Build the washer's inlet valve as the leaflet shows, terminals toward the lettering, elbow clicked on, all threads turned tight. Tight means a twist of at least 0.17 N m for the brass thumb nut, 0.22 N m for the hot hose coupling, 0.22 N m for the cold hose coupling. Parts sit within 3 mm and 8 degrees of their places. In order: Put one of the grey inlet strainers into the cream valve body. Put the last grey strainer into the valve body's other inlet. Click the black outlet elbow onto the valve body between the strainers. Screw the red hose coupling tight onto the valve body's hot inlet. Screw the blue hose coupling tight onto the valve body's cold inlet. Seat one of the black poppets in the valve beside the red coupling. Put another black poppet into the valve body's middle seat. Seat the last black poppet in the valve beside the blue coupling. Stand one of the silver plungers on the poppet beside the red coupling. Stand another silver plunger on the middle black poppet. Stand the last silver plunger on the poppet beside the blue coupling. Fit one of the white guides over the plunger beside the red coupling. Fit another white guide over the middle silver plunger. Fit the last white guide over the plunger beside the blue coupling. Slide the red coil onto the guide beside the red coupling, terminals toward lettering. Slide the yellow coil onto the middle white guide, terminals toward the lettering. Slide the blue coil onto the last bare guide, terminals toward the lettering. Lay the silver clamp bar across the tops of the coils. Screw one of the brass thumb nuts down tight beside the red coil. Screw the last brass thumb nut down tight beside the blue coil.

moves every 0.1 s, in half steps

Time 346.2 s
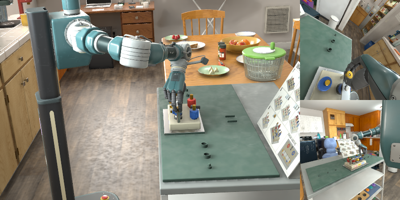C521 R521651629500600501469501405019t515529624i524561625m506564625r490543556l478542551e482583590

R496498501500464500500t500498500i500502500m500502500
R496498501502420499500t500496500i500505500m500504500r500500501
R497498503502394499500t500493500i500508500m500505500r500499502l500500503
R497498503499388498500t500495500r500498506l501498505
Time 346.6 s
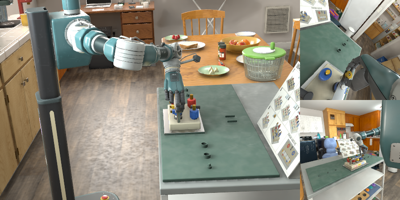C521 R520651629500600502516502401027t515525624i524566625m506568625r490542557l478542552e475584585

R497498503499388498500t500499500r500499504l500499503
R497496503499388498500l501498505e383514447
R497496503501386497500r500498503e365520451
R495496504501386497500r500498504e361522463
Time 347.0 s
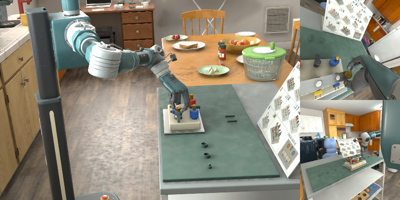C521 R520651629499600501582501443032t515523624i524570626m506570625r490541562l479539558e454587575

R497496503501392497500l500500502
R497498503502400499500r500500502
R498500501502408499500r500501501l500500501
R500498500503418497500r500501501
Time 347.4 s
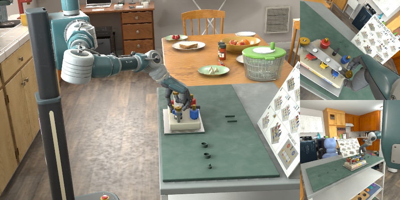C521 R519651629499600500599501513031t515524624i524570626m506570625r490539565l479539560e435587571

R500496500503424497500
R500496500502426499500e493492498
R500498500502426499500
R500498500502428499500
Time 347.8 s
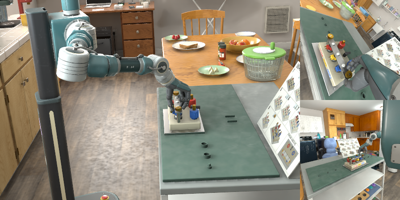C521 R519651629500600500579500562031t515524624i524570626m506570625r490540566l479539560e433585571

R500498500501424497500
R498498501501416497500e543516506
R498500501500408500500
R498498501500400500500
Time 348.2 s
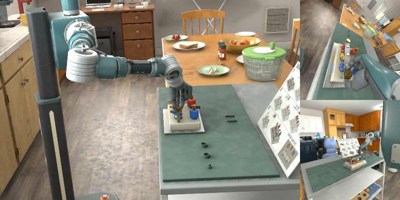C521 R520650629501600501531499595031t515524624i524570626m506570625r490540566l479539560e442587572

R498500501500392500500
R500498500500388500500
R500500500498386501500
R498500501498386501500
